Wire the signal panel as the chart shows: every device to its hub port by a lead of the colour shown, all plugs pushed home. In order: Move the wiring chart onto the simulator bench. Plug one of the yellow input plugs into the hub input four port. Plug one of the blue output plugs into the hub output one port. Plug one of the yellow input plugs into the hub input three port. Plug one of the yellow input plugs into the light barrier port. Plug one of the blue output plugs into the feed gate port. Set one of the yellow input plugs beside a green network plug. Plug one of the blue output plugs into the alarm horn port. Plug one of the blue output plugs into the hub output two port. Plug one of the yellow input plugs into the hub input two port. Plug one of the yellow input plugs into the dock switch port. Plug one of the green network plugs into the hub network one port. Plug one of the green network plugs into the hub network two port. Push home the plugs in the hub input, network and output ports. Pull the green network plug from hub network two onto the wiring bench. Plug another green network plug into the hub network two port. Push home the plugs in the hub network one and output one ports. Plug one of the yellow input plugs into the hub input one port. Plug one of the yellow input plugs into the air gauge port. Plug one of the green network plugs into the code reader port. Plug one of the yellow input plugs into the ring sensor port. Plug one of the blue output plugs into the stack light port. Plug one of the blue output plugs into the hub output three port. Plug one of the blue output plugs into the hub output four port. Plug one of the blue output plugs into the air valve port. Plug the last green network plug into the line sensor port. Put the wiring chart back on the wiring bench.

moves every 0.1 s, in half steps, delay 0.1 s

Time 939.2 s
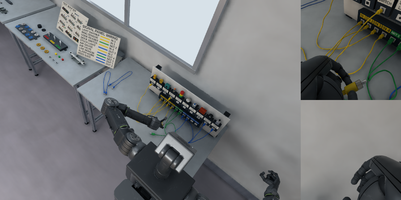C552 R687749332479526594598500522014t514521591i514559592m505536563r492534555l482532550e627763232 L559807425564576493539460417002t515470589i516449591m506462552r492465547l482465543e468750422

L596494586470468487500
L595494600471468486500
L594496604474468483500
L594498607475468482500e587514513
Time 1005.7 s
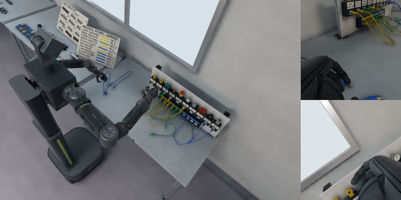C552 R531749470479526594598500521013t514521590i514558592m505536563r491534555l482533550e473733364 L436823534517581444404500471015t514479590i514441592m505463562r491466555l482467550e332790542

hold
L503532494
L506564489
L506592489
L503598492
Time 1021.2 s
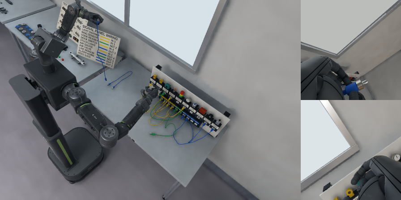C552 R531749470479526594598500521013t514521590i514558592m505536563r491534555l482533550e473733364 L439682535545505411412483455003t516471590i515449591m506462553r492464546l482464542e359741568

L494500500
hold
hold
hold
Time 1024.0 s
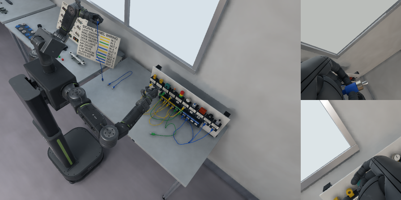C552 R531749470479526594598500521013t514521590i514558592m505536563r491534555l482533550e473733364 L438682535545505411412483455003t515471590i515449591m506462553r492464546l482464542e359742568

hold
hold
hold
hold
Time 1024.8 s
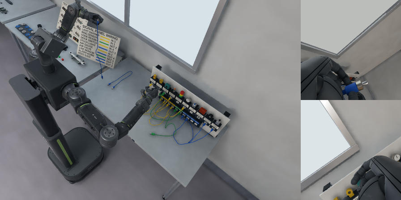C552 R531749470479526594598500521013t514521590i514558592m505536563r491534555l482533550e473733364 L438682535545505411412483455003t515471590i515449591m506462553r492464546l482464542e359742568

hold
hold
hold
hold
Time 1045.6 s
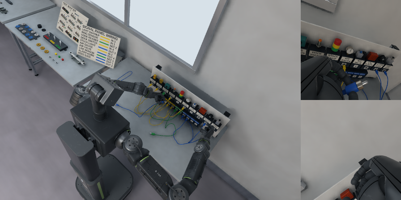C552 R612749400479526594598500522013t514521590i514558592m505536563r491534555l482533550e555733293 L554765446563546437440477423003t515471590i515449591m506462553r492464546l482464542e449770484

L487498509 B500495500
L485498510 B500494500
L485500510 B500494500
L484500512 B500493500
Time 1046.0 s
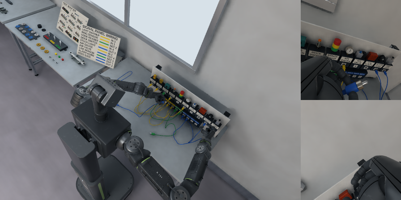C552 R614749399479526594598500522013t514521590i514558592m505536563r491534555l482533550e556733292 L554765446563546437440477423003t515471590i515449591m506462553r492464546l482464542e449769484

L481498512 B500492500
L479498513 B500491500
L478498514 B500491500
L478498517 B500491500
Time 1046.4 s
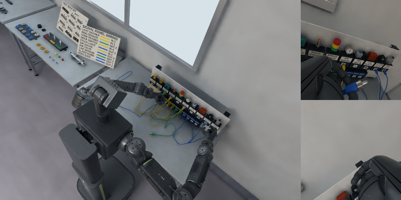C552 R616749396479526594598500522013t514521590i514558592m505536563r491534555l482533550e559733290 L554765445563546437440477423003t515471590i515449591m506462553r492464546l482464542e448769483

L476498518 B500490500
L475498520 B500489500
L475500520 B500488500
L473500521 B500488500
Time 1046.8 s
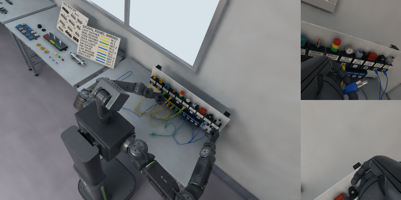C552 R619749394479526594598500522013t514521590i514558592m505536563r491534555l482533550e562733287 L554765445563546437440477423003t515471590i515449591m506462553r492464546l482464542e448769481

L472500522 B500487500
L469498522 B500487500
L469498522 B500486500
L469498525 B501486500
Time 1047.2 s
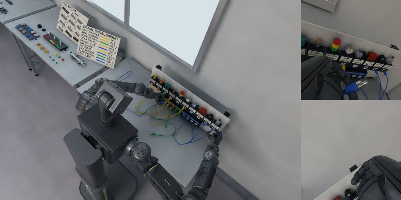C552 R623749390479526594598500522013t514521590i514558592m505536563r491534555l482533550e566733284 L554765445563546437440477423003t515471590i515449591m506462553r492464546l482464542e447768479

L469498525e461486511 B501485501
L469500528 B500485501
L466500528t499495497 B500484500
L464498526 B500484500
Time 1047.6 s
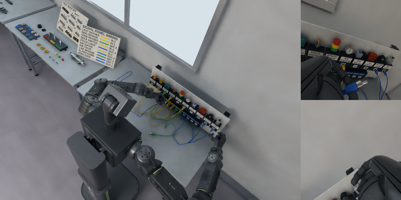C552 R628750387478526594597500522013t514521590i514558592m505536563r491534555l482533550e570733280 L555765445563546437440477423003t515471590i515449591m506462553r492464546l482464542e445766476

L463498528 B500484500
L464498529 B500484500
L463500530 B500483500
L463500530 B500483500
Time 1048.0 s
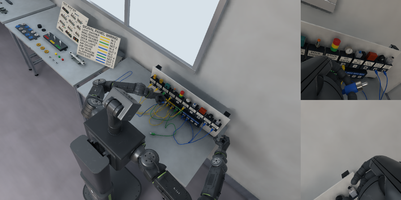C552 R633749382478526594597500522013t514521590i514558592m505536563r491534555l482533550e575733276 L555765445563546437440477423003t514471589i515449591m506462553r492464546l482464542e444765473

L461500529 B500482500
L460498530 B500482500
L461498532 B500482500
L461498532 B500482500
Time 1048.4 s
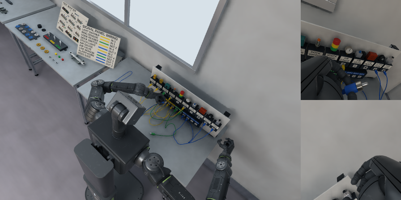C552 R638749377478526594597500522013t514521590i514558592m505536563r491534555l482533550e581733271 L555765445563546437440477423003t514471589i515449591m506462553r492464546l482464542e442763468

L460498533 B500482500
L460500533 B500482500
L460498533 B500482500
L460498533 B500481500
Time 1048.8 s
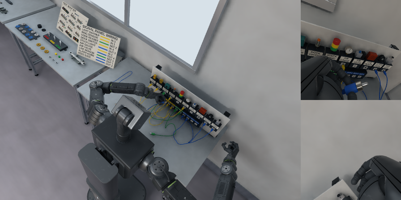C552 R644749372478526594597500522013t514521590i514558592m505536563r491534555l482533550e586733266 L555765445563546437440477423003t514471589i515449591m506462553r492464546l482464542e440760463

L460498533 B501481501
L460500530t501495498 B501481501
L461500532 B500481500
L460500533 B500482500
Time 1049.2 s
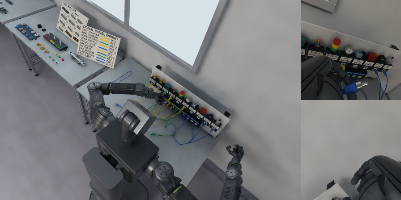C552 R650749367478526594597500523013t514521590i514558592m505536563r491534555l482533550e592733261 L555765445563546437441477423003t514471589i515449591m506462553r492464546l482464542e439757457

L458498532 B500482500
L458498532 B500482500
L460500533 B500481500
L461498532 B500482500
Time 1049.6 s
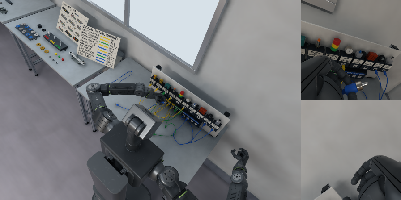C552 R655749362478526594597500522013t514521590i514558592m505536563r491534555l482533550e598733256 L555765445563546437440477423003t514471589i515449591m506462553r492464546l482464542e438753451

L461498532 B500482500
L463498530 B500483500
L461500529 B500483500
L463500530 B500483500
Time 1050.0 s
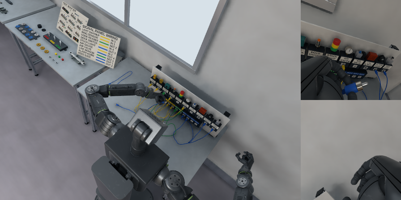C552 R661749357478526594597500523013t514521590i514558592m505536563r491534555l482533550e604733251 L555765445563546437440477423003t514471589i515449591m506462553r492464546l482464542e439750444

L463498530 B500483500
L464498529 B500483500
L466500528 B500484500
L464498526 B500484500
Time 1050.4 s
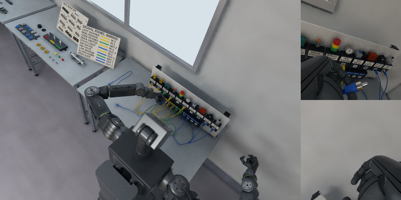C552 R666749353478526594597500522013t514521590i514558592m505536563r491534555l482533550e609733246 L555765445563546437440477423003t514471589i515449591m506462553r492464546l482464542e439747438

L466498528 B500485500
L466500525 B500485501
L469500525 B500486501
L470498524 B500486500
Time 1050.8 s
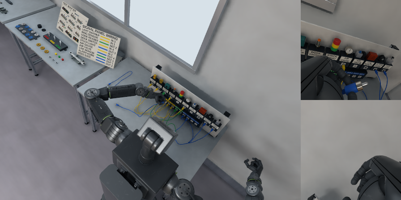C552 R671749349478526594597500523013t514521590i514558592m505536563r491534555l482533550e613733242 L554765445563546437440477423003t514471589i515449591m506462553r492464546l482464542e441744432

L470498524t502495498 B500487500
L472498522 B500487500
L472500522 B500488500
L472500520 B501488500
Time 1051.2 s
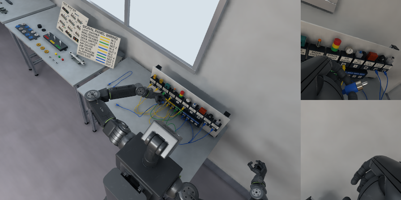C552 R675749345478526594597500523013t514521590i514558592m505536563r491534555l482533550e618733238 L554765445563546437441477423003t514471590i515449591m506462553r492464546l482464542e442742427

L473500518 B501489500
L476498518 B500489500
L478498517 B500490500
L478498514 B500491500
